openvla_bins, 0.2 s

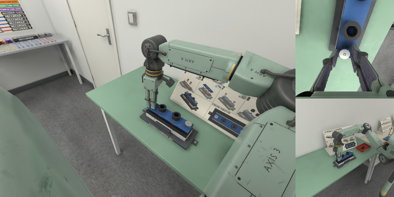R 24 15 574, 0 76 65, -47 57 -67, 33. Base. Camera 476, 0 -76 -64

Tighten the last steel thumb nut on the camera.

128 124 125 128 128 128 70 128 128 128
